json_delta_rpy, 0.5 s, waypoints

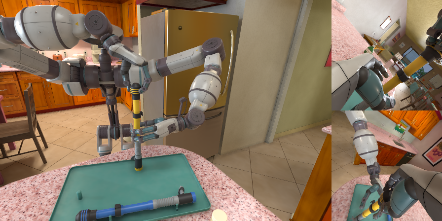R 510 173 402, 1 2 -100, 38 92 2, 31, tips 22 30 153, 31 81 154, 6 83 154. L 519 175 222, -43 -88 -20, -90 44 1, 60, tips 22 -17 153, 30 -98 154, 5 -97 154. Camera 1204 165 585, -91 17 -38, 17 98 2

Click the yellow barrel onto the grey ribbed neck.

{"right": {"position": {"x": 0.9, "y": 0.6, "z": -2.0}, "rotation": {"roll": 0.0, "pitch": 0.1, "yaw": 0.0}, "grip": 0.16, "thumb": {"thumb_x": 0.0, "thumb_y": -1.1, "thumb_z": 0.0}, "index": {"index_x": 0.0, "index_y": 1.1, "index_z": 0.0}, "middle": {"middle_x": -0.1, "middle_y": 1.1, "middle_z": 0.0}}, "left": {"position": {"x": 11.2, "y": 22.9, "z": 5.4}, "grip": 0.54, "thumb": {"thumb_x": 0.1, "thumb_y": 1.8, "thumb_z": 0.0}, "index": {"index_x": -0.3, "index_y": -2.8, "index_z": -0.1}, "middle": {"middle_x": 0.0, "middle_y": -2.4, "middle_z": -0.1}}}
